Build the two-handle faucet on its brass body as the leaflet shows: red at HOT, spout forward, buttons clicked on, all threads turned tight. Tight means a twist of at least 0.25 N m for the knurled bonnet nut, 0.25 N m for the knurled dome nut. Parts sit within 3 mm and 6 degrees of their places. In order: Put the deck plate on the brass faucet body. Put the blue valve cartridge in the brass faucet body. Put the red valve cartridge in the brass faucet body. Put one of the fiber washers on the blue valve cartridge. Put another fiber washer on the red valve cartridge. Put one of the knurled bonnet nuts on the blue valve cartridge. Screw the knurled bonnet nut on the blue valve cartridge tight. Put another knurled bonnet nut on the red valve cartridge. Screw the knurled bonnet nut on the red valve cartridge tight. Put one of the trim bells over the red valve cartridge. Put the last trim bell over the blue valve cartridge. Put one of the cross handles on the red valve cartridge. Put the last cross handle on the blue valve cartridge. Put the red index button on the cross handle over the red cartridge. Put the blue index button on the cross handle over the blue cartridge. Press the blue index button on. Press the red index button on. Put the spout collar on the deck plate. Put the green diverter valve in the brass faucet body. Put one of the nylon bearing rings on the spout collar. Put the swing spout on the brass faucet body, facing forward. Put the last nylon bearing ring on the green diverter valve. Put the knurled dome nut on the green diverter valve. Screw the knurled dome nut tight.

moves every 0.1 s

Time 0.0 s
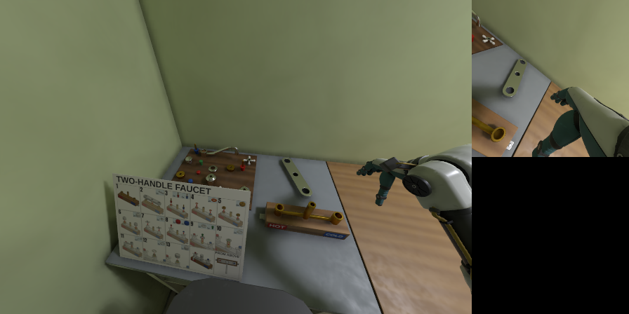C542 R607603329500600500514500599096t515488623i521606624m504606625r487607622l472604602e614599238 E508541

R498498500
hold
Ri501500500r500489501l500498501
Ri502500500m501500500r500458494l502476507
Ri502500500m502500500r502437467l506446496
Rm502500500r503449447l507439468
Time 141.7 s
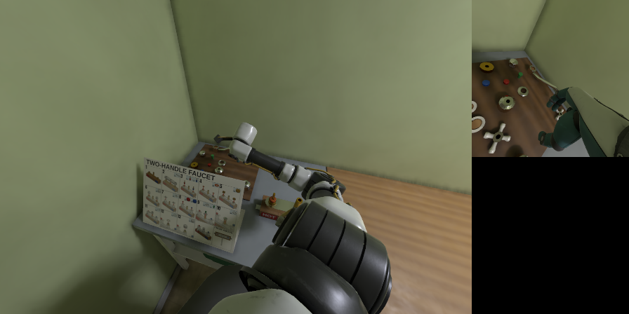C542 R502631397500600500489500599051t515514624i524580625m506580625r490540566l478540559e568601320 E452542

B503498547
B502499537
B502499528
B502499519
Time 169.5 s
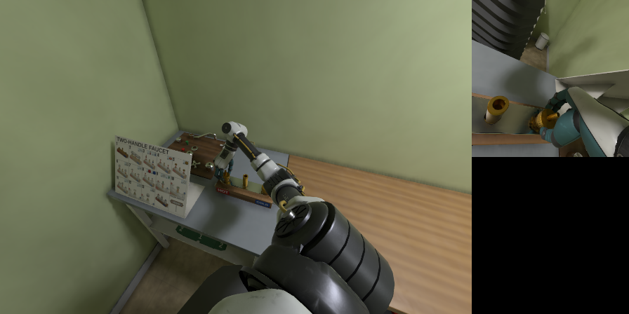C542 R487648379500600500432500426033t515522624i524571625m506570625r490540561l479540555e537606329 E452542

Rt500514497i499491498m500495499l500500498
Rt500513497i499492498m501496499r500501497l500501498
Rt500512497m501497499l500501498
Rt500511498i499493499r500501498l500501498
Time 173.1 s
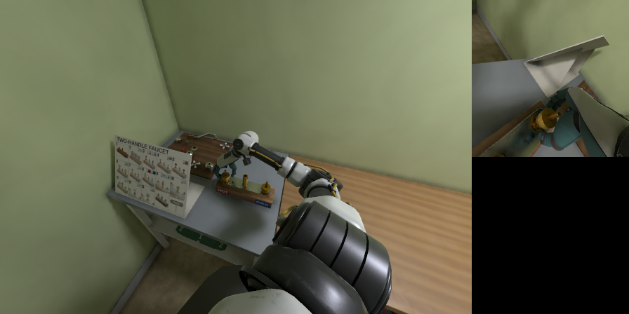C542 R488648379500600500401500484048t515515624i523578626m507578625r490540566l479539559e564600324 E452542

R498498498500456500500t500505500i500495500m500495500
R498498499500456500500i500495500
R498498499500464500500t500505500i500494500m500495500
R499499498500475499500t500504500i500495500m500495500
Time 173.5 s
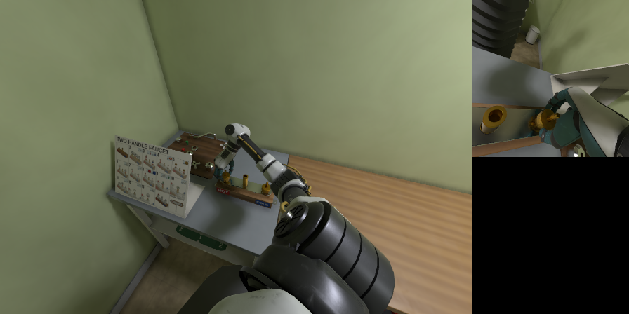C542 R487648378499600500426500432037t515520624i523572626m507572625r490540566l479539559e543606328 E452542

R501499498500490499500i500498500m500499500
R501498498500506499500t501516497i499493498m499494498r500500498l500501498
R501499499500522499500t502528491i499487496m499489495r500500497l501500497
R501499499500534500500t502528491m499488495l501500497
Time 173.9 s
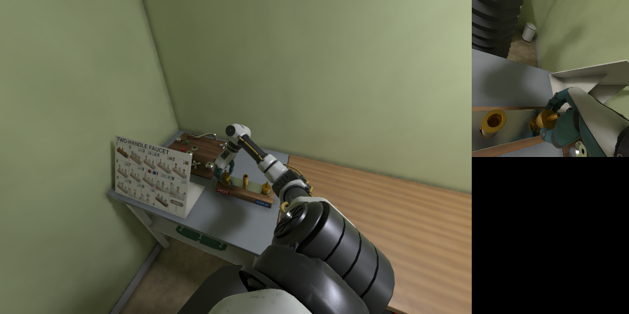C542 R487648379500600500416500446033t515523624i524570625m506571624r490540563l479539557e545606328 E452542

R501498499501541500500t503526493i499486497m500487496r500500497l501501497
R500498498501543500500t503523494i498487497r500500497l501500498
R500498498500543500500t503520495i498488497m500488497l500500498
R500498499500540501500t504518496i498490498m500491498r500500497l500500498
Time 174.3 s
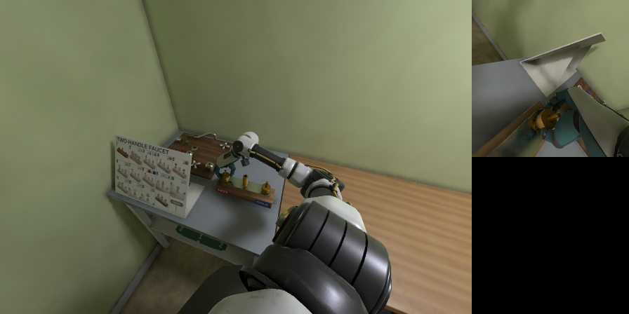C542 R487648379501600500400501498033t514523624i524570625m506571625r490540561l479539555e565600323 E452542

R500498499501538500500t504514497i498492498m500492498l500500498
R500498498501538500500t503512498i499493499m500493499r500501497l500501498
R499498498501538500500t502510498m500494498l500501498
R499498498500539500500m500493498
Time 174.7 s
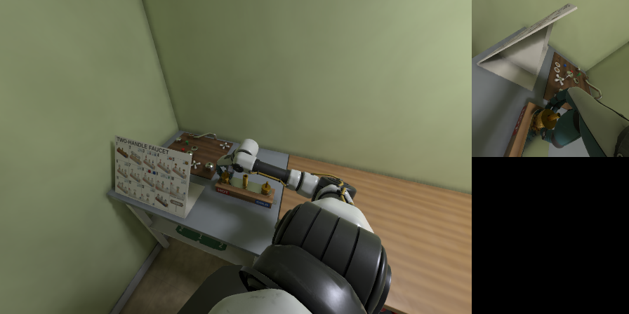C542 R487648378500600500419500558034t514522624i524571626m506572625r490541557l479540552e571601317 E452542

R499498498500543500500t503509498i499493498r500501499l500501499
R500498499501548500500m500494498
R500498499501549499500r499501499l500501499
R499498498500546499500
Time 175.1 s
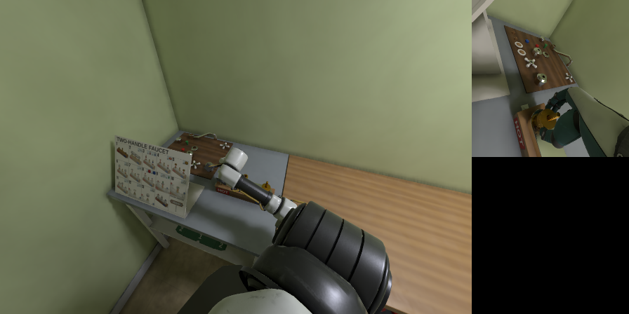C542 R487648379499600500475500597034t516522624i524571625m506571625r490542556l478542551e555622305 E452542

R499498498500537499500t500504499i499497499m500497499r500501500
R500497498500526499500t500499500i500501500m500501500r501500501l500499501
R500497498500514499500t500497500i500503500m500502500
Rt500495500i500504500m500504500r500499500
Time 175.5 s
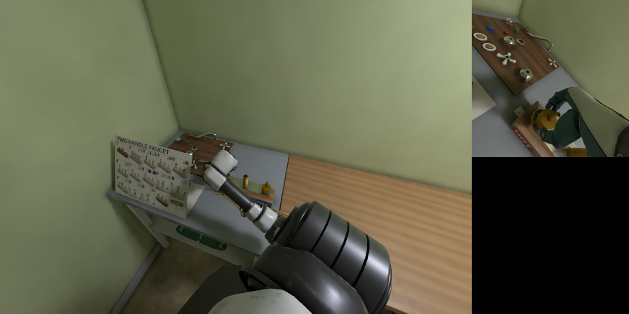C542 R487648379500600500507500600038t515520624i524573625m506574625r491542557l478541552e538630300 E452542

Rt500494500i500506500m500505500r500499502l501499502
R500499499500501500500t500496500l501499504
Ri500502500r500499506l500499503
Rl500499505
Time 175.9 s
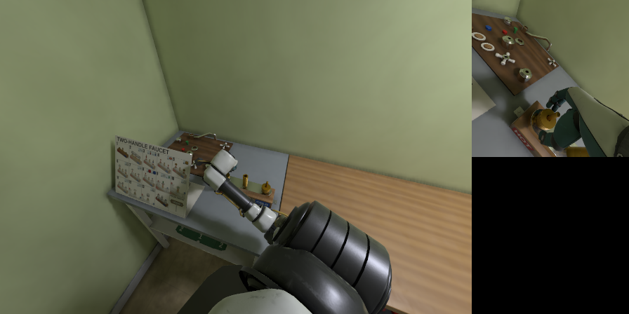C542 R487648379500600500508500600048t515515624i524578625m506578625r491540561l478540555e537630300 E452542

R499498499500495500500
R499499499500487500500r499500502l501500504
R500499499501476500500r499500502
R500499499501465500500r500500502
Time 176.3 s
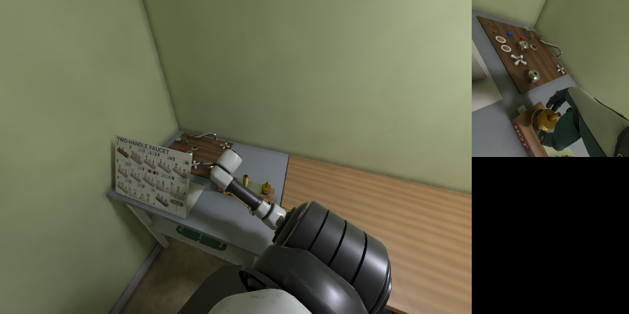C542 R488648379500600501481499598048t515515624i524578625m506578625r490540565l479539559e545627302 E452542

R500498499500456500500r500500502
R500498499500451500500
R499498499500452500500
R498498499499457500500t500501500
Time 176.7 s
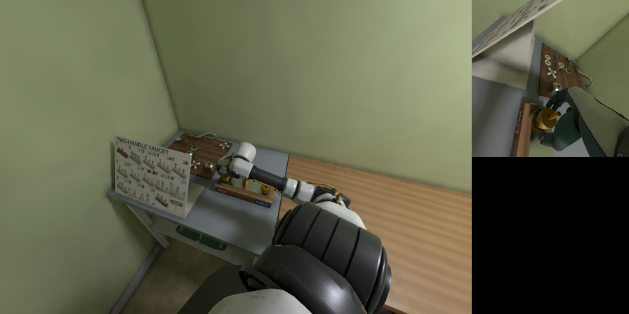C542 R487648379501600501428500569048t515515624i524578625m506578625r490540566l479539560e568607313 E452542

R498498499499460500500
R498498500500463501500
R499498500500463501500
R500498500500462500500
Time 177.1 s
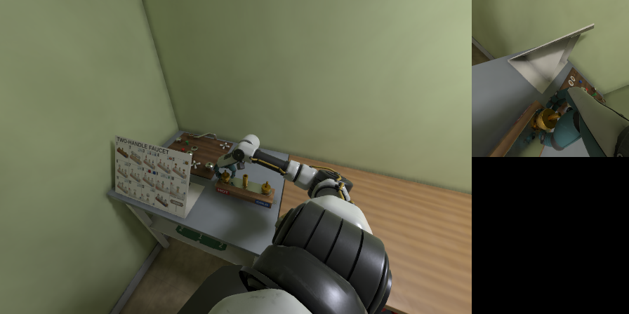C542 R487648379501600500401501511047t515516624i524578625m506578625r490540566l479539560e569598321 E452542

R499498500500460500500
R499498499500458500500t500503500i499496500m500496500
R498498499500457500500t500505500i499495500m500495500
R498498499500458500500i500495500m500495500
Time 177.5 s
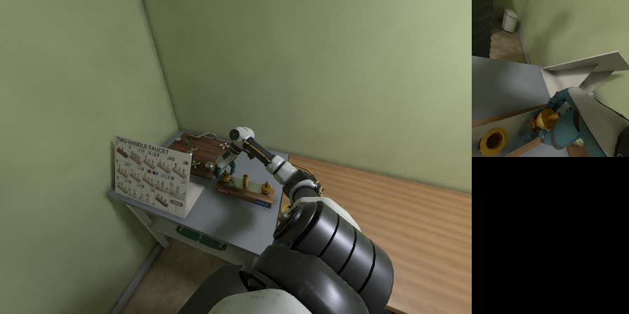C542 R487648379499600501413500450040t515519624i523574625m506574625r490540566l479539560e552604326 E452542

R499498498500465499500t500504500i500495500m500495500
R500498498500476499500t500499500m500496500
R500498498500493499500t500507499m500497499r500500499l500500499
R501499499500509499500t501521495i499492498m500492497r500500497l500500497
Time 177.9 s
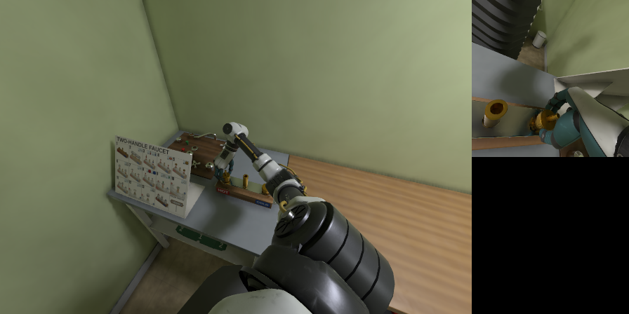C542 R487648378500600500430500429036t515519624i524571625m506570625r490540566l479539560e540606329 E452542

R502499499500525500500t503532490i498487496m500488495
R501498499501536500500t504528492r500500497
R501498498501542500500i499486497m500487496r500500497l501501498
R500498498500544500500t504524494i499486497l501501498
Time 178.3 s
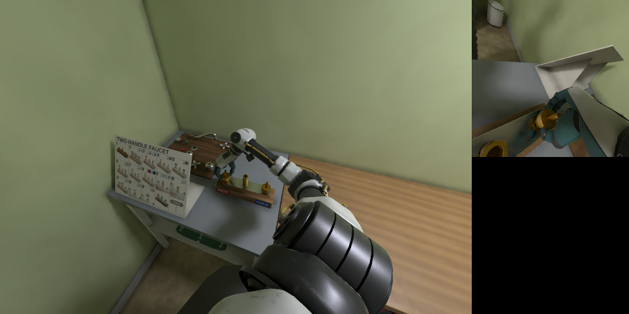C542 R487648379500600500403501477033t514523624i524571625m506570625r490540562l479540556e557603325 E452542

R500498498500543500500t504522495i499488498m499489497r500500497l501501498
R500499498500540500500t504518496i498490498m499491497r500500497l500500498
R500499498501538501500t504515497i498492498m499493498l500500498
R499498498501538501500t504511497i499493498m500494498r500501497l500500498
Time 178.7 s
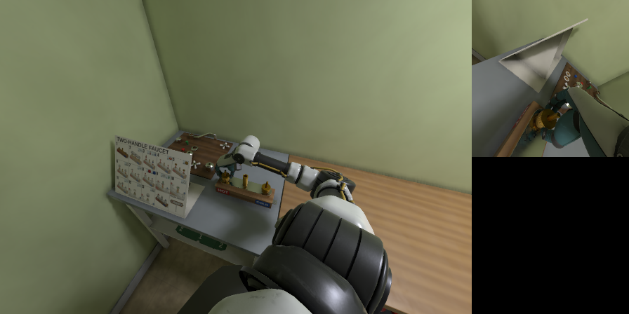C542 R487648379500600500407500536033t514523624i523571626m506571625r490540559l479540553e571598320 E452542

R499498498500538500500t504509499i499494499m500495499l500501498
R499498498500540500500i499493498m500494498
R499498498501544500500t503513497i499491498m500492497r500501499l500501499
R499498498501549500500t503513497m500492498r500502499l500501499
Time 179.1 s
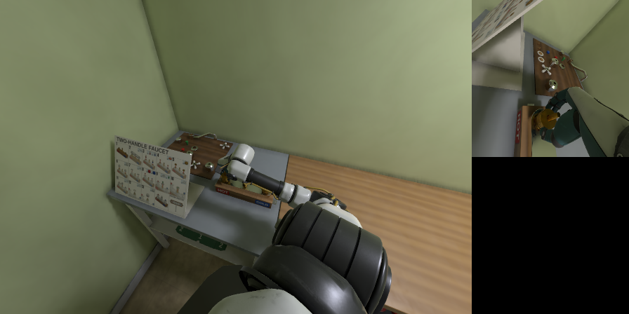C542 R487648378500600500445500584034t515522624i524571625m506571625r490541557l478541552e566611311 E452542

R499498498501549500500
R499498498500544499500t502511498i499493499m500494499
R499498498500535499500t501504499i500497499m500498499r500499500
R499498498501523499500t500499500i500501500m500501500l500499501
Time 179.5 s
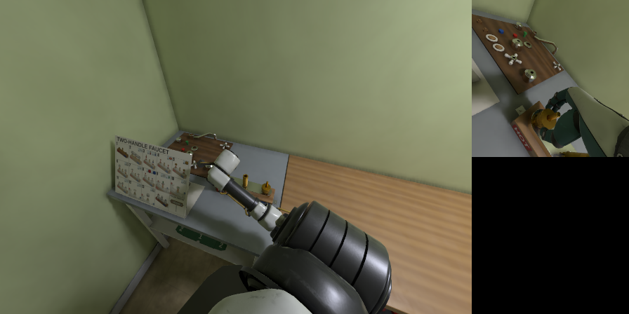C542 R487648379500600500500500600035t515522624i524572625m506572625r490542556l478542551e542628301 E452542

R500498499501506499500t500497500i500503500m500503500
R500498499500490500500t501495500i500505500m500504500
R500498499500475500500t501494500i500505500m500505500r500500503l501499502
R500499499500463499500t500496500i500503500r500499503l501498503
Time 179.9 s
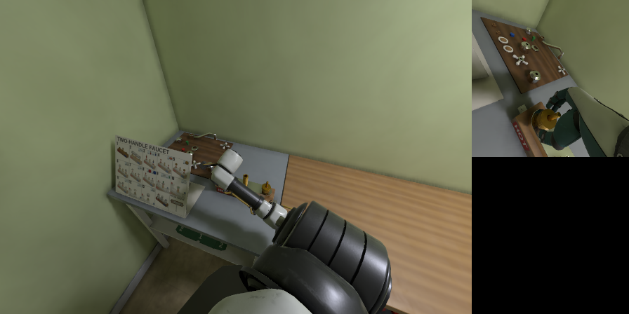C542 R487648379500600500478500598045t515517624i524577625m506577625r491541558l478541553e547627302 E452542

R500499499500455500500r500499507l501499505
R499498499500451500500l500499504
R499498499500453500500l500500504
R499498499500459501500r500500502l500500502
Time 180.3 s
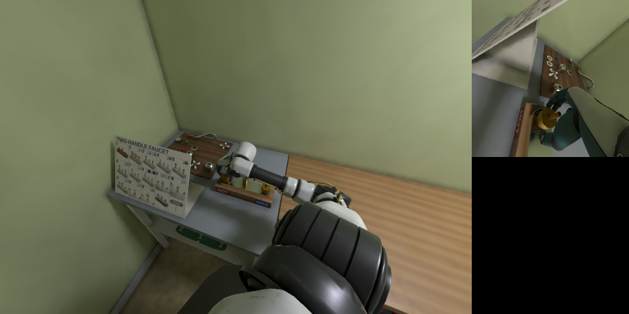C542 R487648378501600500421501561047t515516624i524578625m506578626r491540564l478539558e568607314 E452542

R498498499499462501500r500500502l500500502
R499498500500462500500
R499498501500462500500
R499498500500462500500
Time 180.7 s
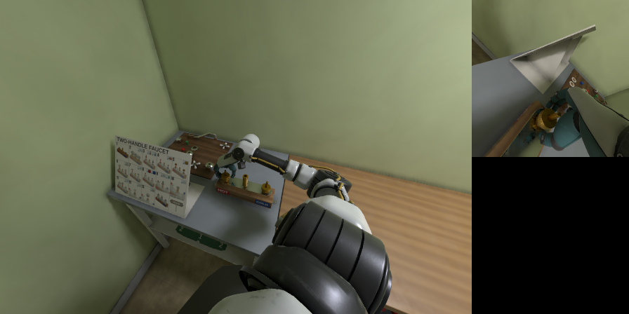C542 R487648379501600500400501508047t515515624i524578625m506578626r491540565l478539559e569598322 E452542

R499498499500460500500
R499498499500457500500t500505500i500495500m501495500
R498498499499456500500
R498498498499458500500t500505500i500495500m500495500
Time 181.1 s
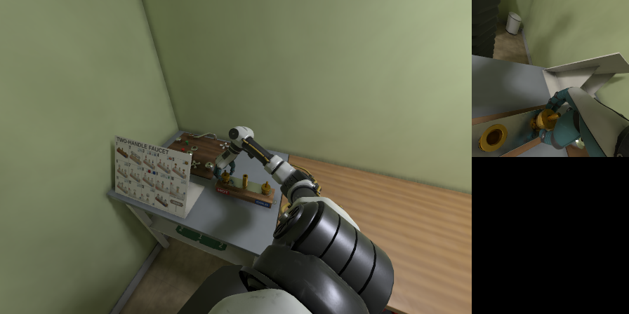C542 R487648379500600500415500447039t515519624i524573625m507573626r491540565l478539559e551605327 E452542

R499499498500468500500t500504500i500495500m500495500
R500499499501479499500t500499500i500499500m500499500
R500498499500489499500t501513498i499494499m500494498r499500499l501500499
Rt502525493i498489497m499489496r500500497l501500497
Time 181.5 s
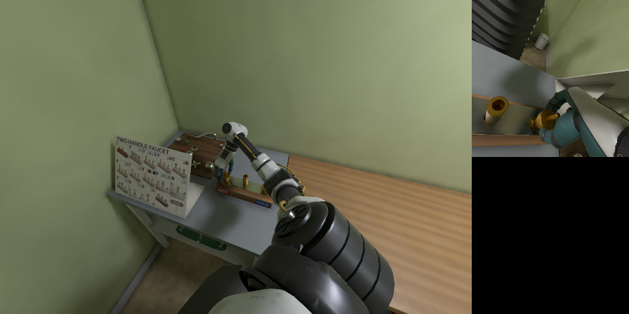C542 R487648378499600499433499426035t516521624i524570625m506571625r490540565l479539559e538606329 E452542

Rt502528492i498487497m499488496
Rt501518496i499492498m500492497r500500497
R500498498501501500500t500514497i500493499m500493498r500500497l501500498
R500498498501507500500t500513497i500494498m500494498l501501498
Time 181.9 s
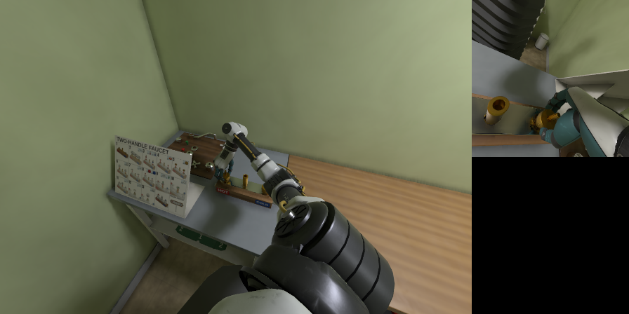C542 R487648378500600500431500427034t515521624i524570625m506570625r490540561l479539556e538606329 E452542

R500498498500516499500t500512498i500495499r500500497l500501498
R501498499500528500500t501510498i499496499m500496499l500500498
R501498499501537500500i499497499r500501497l500500498
R501499499501542500500t502512498i499495499m500495499l500501498
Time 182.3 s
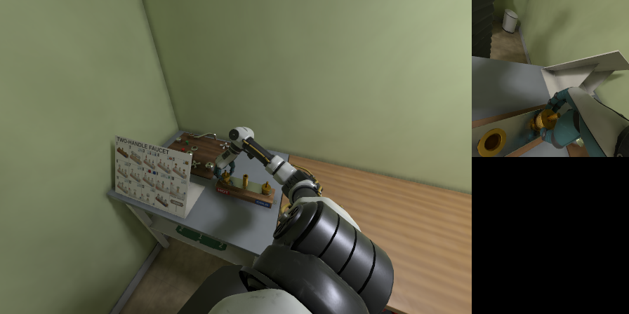C542 R487648379501600500406501465034t514522624i524571625m506571625r491540558l479540553e552605326 E452542

R501499499500544500500t502514497i499493499m500493498l500501498
R500498499500542500500t503517496i499492498m500491497r499501499
R500499498501539501500i499491498m500490497r499501499l500501499
R500498498501537501500t503515496m500491497
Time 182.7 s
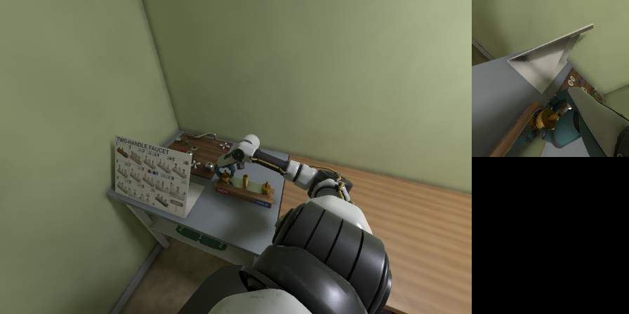C542 R487648378500600500403500525033t514523624i524571625m506572625r490542557l478541551e569598321 E452542

R499498498500538500500r500502499
R499498498500539500500
R500498498501540500500
R500498499501545500500
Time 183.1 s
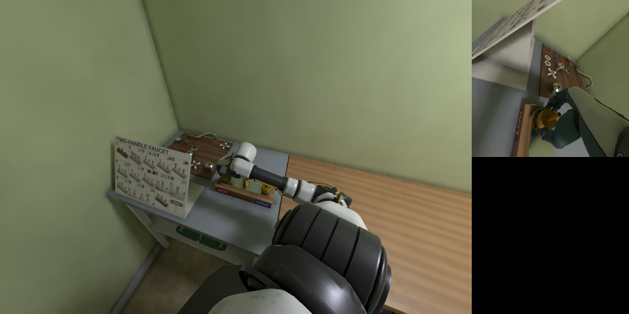C542 R487648378499600500434500575033t514523624i524571625m506572625r490543556l478542551e569607313 E452542

R500498499500549499500
R499498499500549499500t503517496i498491498m500490497
R499498499500542499500t502512498i499493499m500493498
R500497498500532499500t501503500i500498500m500498500
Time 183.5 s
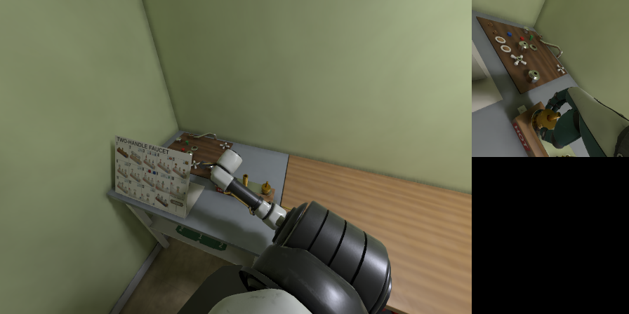C542 R487648379499600500494500600034t515522624i524571625m506572625r490543556l478542551e546627302 E452542

R500498498500519499500t500499500i500501500m500501500
R500498499500503499500t500497500i500503500m500503500
R500498499500487499500t500495500i500505500m500505500
R500499499500472499500m500504500
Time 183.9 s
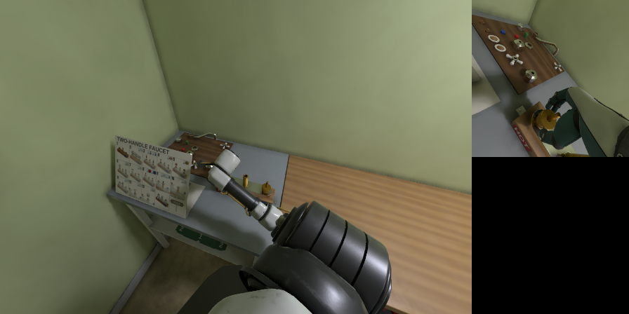C542 R487648379500600500489500599042t515518624i524575625m506576625r490543556l478542551e543628301 E452542

R500499499500461499500i500503500r500499501l500499501
R500499499500454500500r500499502l500500503
R500498498500451500500r500498506l501498505
R499498498500454500500t500499500i499501500r500499504l500499503
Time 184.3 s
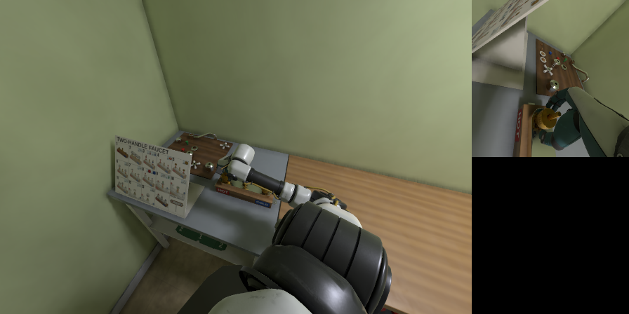C542 R487648379501600500435500576045t515517624i524577625m506577625r490542559l478541554e566611311 E452542

R498498499500459501500r500499507l501497504
R498498500499462501500r500499505
R499499501499463500500r500499503l501499503
R500498501500463500500r500500502
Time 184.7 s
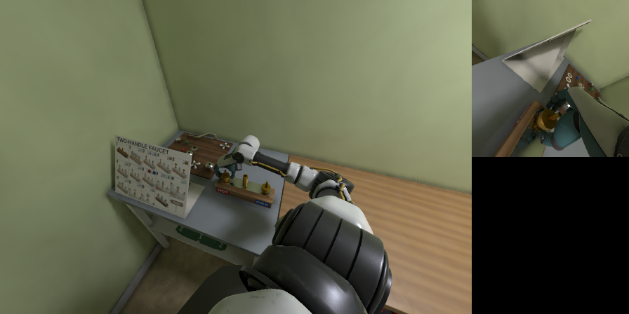C542 R487648379501600500402501519046t515516624i523578625m506577625r490540565l479538558e570598320 E452542

R500498500500462500500
R499498499500459500500l500501501
R498498499500457500500t500505500i500495500m500495500
R498498499500456500500
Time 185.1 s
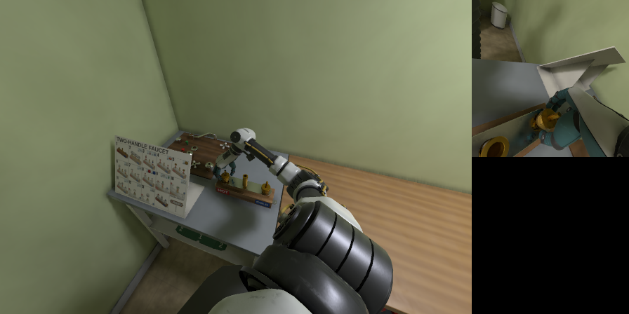C542 R487648379500600501409500459042t515518624i523575625m506575625r490540566l479539559e555603326 E452542

R499499498500460500500i500495500m500495500
R499498498500470499500t500504500i500495500m500495500
R500498498500483499500t501504499i500498499m500498499
R500499498500499499500t502518496i499492498m500492497r500500497l500500498
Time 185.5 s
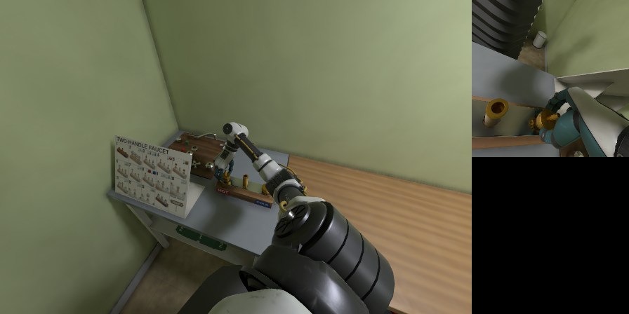C542 R487648378499600500430500429036t515520624i524571625m506571625r490540566l479539560e540606329 E452542

R501499499500515499500t502530491i499487496m500488495
R501498499500530500500t502530491r500500497l501500497
R501498498501540500500i499486497m499487496r500500497
R501498498501543500500t504526492i498487497m499488496r500500497l501501498
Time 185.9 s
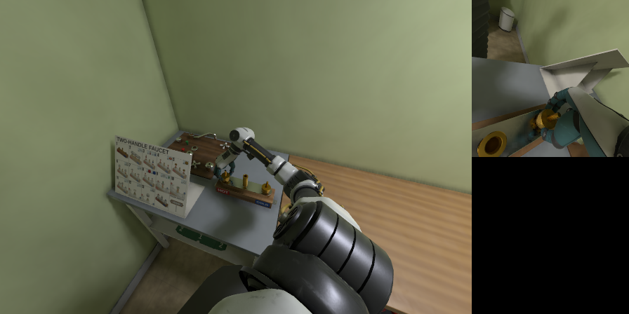C542 R487648378501600500405501468033t513523624i524570625m506570625r490540562l479539556e553604326 E452542

R500498499500544500500t504523494i498488498m500488497r500500497l500500498
R500499499500542500500t505520495i498490498m500490497r500500497l500500498
R500499498501539500500t504517496i499491498m500491498l500500498
R500498498501537500500t504515497i499492498m500493498r500501497l500501498
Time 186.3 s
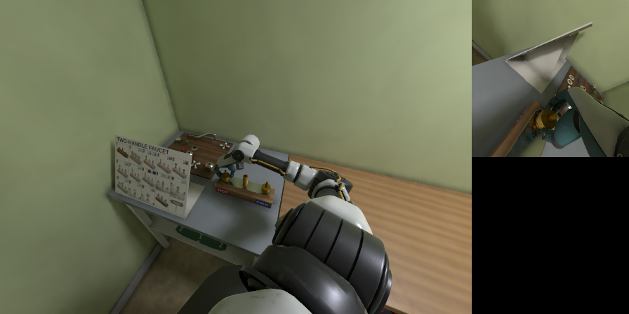C542 R487648379501600500404501528033t514523624i524571625m506571625r491540559l479540554e569598321 E452542

R499498498501538501500t504513497i499493498m500494498l500501498
R499499498501539501500t503512498m500493498l500501498
R499498498500541500500i499493499r499501498
R499498499500547500500t503515497i499492498m500492497l500501499
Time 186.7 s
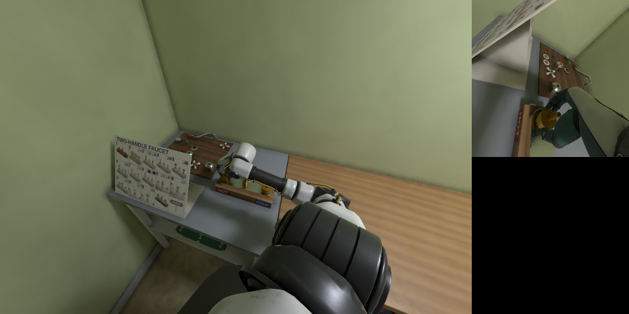C542 R487648379500600500437500578034t514522624i524571625m506571625r490542557l478541552e568608313 E452542

R499498499501550500500i499491498r499501499
R499498499501547499500r500502499
R499498498500540499500t502509498i499495499m500495499r500501500
R499498498500530499500t500502500i500499500m500499500r500499500
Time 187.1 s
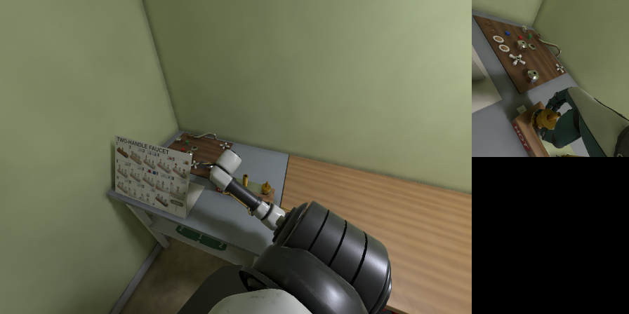C542 R487648379499600500496500600034t514522624i524572625m507571625r490543556l478542551e545627301 E452542

R500498498500519499500t500498500i500502500m500501500
Rt501496500i500504500m500503500
R500498499500503500500t501494500i500506500m500505500r500500502l500499501
Rm500505500r500499504l500498504
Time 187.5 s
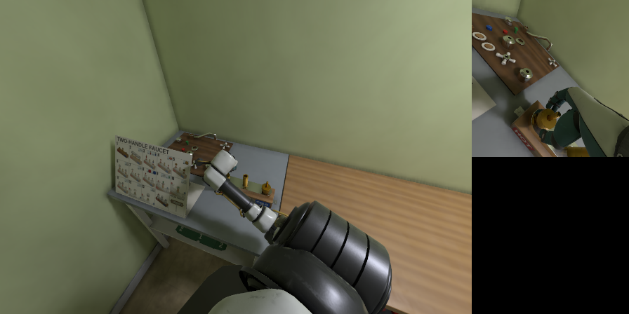C542 R487648379499600500508500600044t515517624i524577625m507576625r490541557l478541552e537630300 E452542

Ri500502500l500499503
Rm500501500r500499506l501499505
Rl501499504
R499499500r500500504l501499504
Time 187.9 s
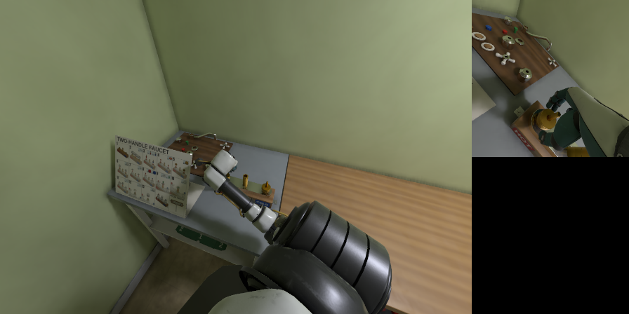C542 R487648379500600500508500600047t514515624i524578625m507578625r490540563l479539557e537630300 E452542

Rr500500502
Rr500500502
Rl500500501
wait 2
R500499499501494499500
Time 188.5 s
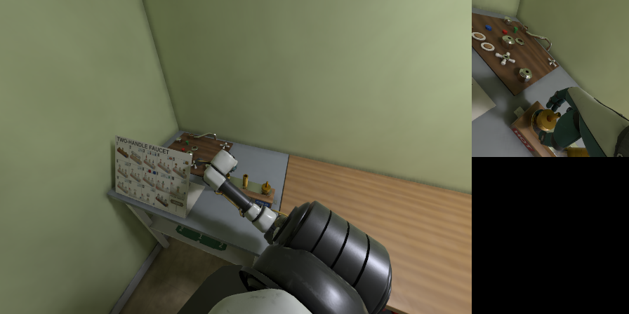C542 R487648379500600500507500600047t515515624i524578625m507578625r490540566l478539560e537630300 E452542

R500499499501487499500
R500499499500478500500
R500498500500468500500
R500498500500460500500
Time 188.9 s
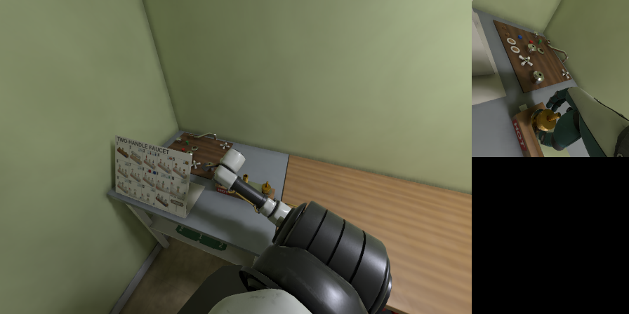C542 R488648379501600501468500595047t515515624i524578625m507578625r490540566l478539560e550625303 E452542

R499498499499455500500
R498498498499455500500
R498498498500456501500
R499498499500458501500
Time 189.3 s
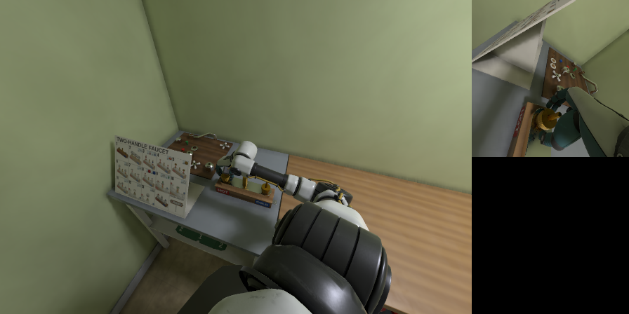C542 R487649379501600501416500554047t515515624i524578625m507578625r490540566l478539560e569605315 E452542

R499498500500461501500
R498497500500462501500t500505500i500495500m500495500
R499498500499462500500
R499498500500464500500t500505500i500495500m500495500
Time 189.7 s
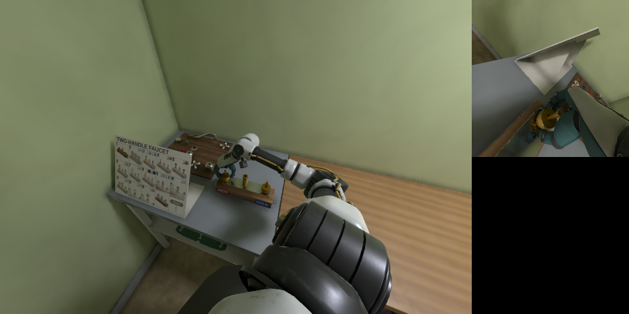C542 R487648379500600500400500500039t515519624i524574625m507574625r490540566l478539560e567599322 E452542

R498498499500471500500t500504500i500495500m500495500
R499498499500483500500t500504500
R500498498500498500500t501500500i500499500m500499500
R500498498500513500500t501514497i499494499m499494498r500500499l500500499
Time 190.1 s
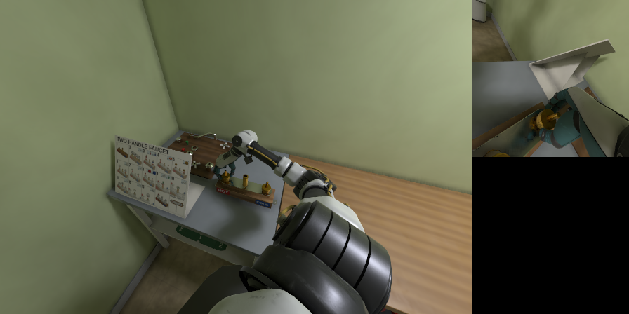C542 R487648379500600500401500484036t515520625i524572626m507571626r490540566l478539560e561602324 E452542

R501499499500526500500t502526493i498489497m499489496r500500497l501500497
R501498499500534500500t503527492i498488497m499488495
R500498499500537500500t502524493i498487497m500487496r500500497l501501497
R499498499501538500500t502520495m500488496r500500497l501501497
